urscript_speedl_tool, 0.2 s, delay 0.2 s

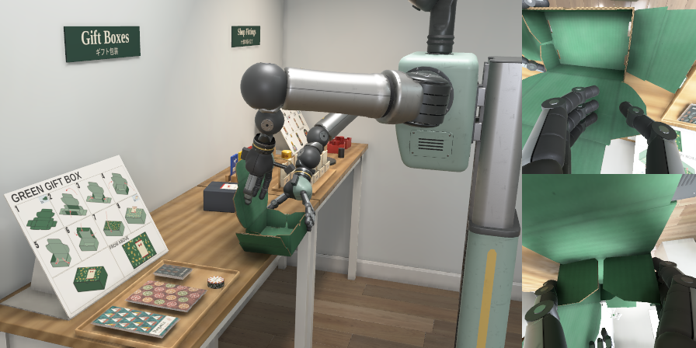R 93 591 1709, -30 70 -65, 91 0 -42, 126, tips 0 -84 140, 23 66 146, 0 71 147, -23 71 147. L -18 466 1551, -19 95 26, -33 18 -92, 30, tips 0 25 145, 23 -23 147, 0 -23 147, -23 -24 147. Base. Camera 1408, 0 25 97, 100 -2 0

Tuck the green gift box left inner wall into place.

speedl(in_tool([-0.003, 0.001, 0.002, 0.00, 0.00, 0.00]), a=5) # right
rq_move(11) # right
set_thumb([0.000, 0.021, 0.011]) # right
set_index([0.000, -0.021, 0.000]) # right
set_middle([0.000, -0.023, 0.011]) # right
set_ring([0.000, -0.022, 0.010]) # right
speedl(in_tool([0.076, 0.219, -0.047, 0.17, 0.20, -0.04]), a=5) # left
rq_move(154) # left
set_thumb([0.000, 0.000, 0.000]) # left
set_index([0.000, 0.000, 0.000]) # left
set_middle([0.000, 0.000, 0.000]) # left
set_ring([0.000, 0.006, 0.000]) # left
set_base([0.000, 0.000, 0.00])
